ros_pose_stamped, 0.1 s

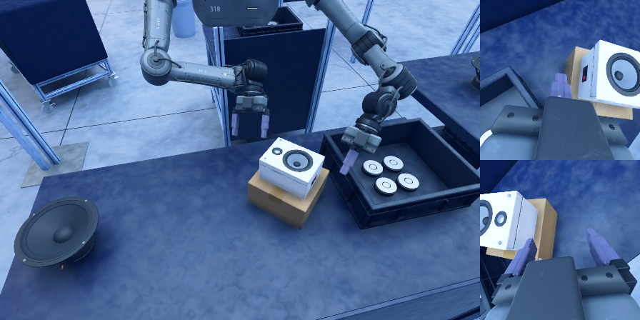R 463 46 179, 69 -9 -72, -31 -94 -18, 94. L 638 322 187, 58 -43 -69, -54 -84 8, 0. Base. Camera 1151 37 788, -68 -2 -73, -1 100 -2
right_pose: {position: {x: 0.4631, y: 0.0464, z: 0.1788}, orientation: {x: -0.910, y: 0.178, z: -0.375, w: 0.024}}
right_gripper: {position: 0.0940}
left_pose: {position: {x: 0.6379, y: 0.3218, z: 0.1870}, orientation: {x: 0.887, y: -0.243, z: 0.365, w: 0.143}}
left_gripper: {position: 0.0000}
base: {forward: 0.0000, left: 0.0000, turn_left: 0.000}

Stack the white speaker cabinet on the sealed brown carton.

right_pose: {position: {x: 0.4292, y: 0.0473, z: 0.1866}, orientation: {x: -0.915, y: 0.118, z: -0.383, w: 0.040}}
left_pose: {position: {x: 0.6311, y: 0.3628, z: 0.1957}, orientation: {x: 0.894, y: -0.192, z: 0.388, w: 0.113}}
left_gripper: {position: 0.0400}
base: {forward: 0.0000, left: -0.0001, turn_left: 0.000}
